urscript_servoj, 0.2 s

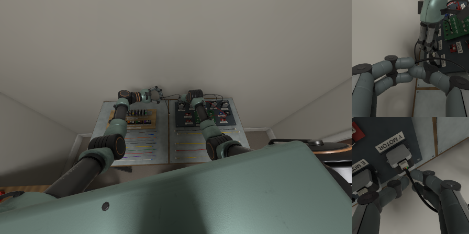R joints 20 -2 70 6 -58 -59, 654 -190 103, 53 13 -84, 42 82 39, 2, tips 0 -10 146, 12 8 147, -12 9 147. L joints 38 -7 42 67 -68 -43, 654 -42 217, 24 -91 -35, -80 2 -60, 0, tips 0 6 129, 12 -3 130, -12 -3 130. Torso joints 889. Base. Camera 121 -15 812, 50 -11 -86, -22 -98 0
servoj([0.3562, -0.0393, 1.2278, 0.1071, -1.0181, -1.0350]) # right
rq_move(251) # right
set_thumb([0.000, -0.010, 0.146]) # right
set_index([0.012, 0.008, 0.147]) # right
set_middle([-0.012, 0.009, 0.147]) # right
servoj([0.6609, -0.1168, 0.7363, 1.1629, -1.1855, -0.7473]) # left
rq_move(255) # left
set_thumb([0.000, 0.006, 0.129]) # left
set_index([0.012, -0.003, 0.130]) # left
set_middle([-0.012, -0.003, 0.130]) # left
set_torso([0.889])
set_base([0.000, 0.000, 0.0000])

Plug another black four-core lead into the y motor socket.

rq_move(255) # right
set_thumb([0.000, -0.005, 0.146]) # right
set_index([0.012, 0.002, 0.147]) # right
set_middle([-0.012, 0.003, 0.147]) # right
rq_move(254) # left
set_thumb([0.000, -0.008, 0.118]) # left
set_index([0.012, 0.010, 0.122]) # left
set_middle([-0.012, 0.009, 0.122]) # left
set_base([0.000, 0.000, 0.0001])
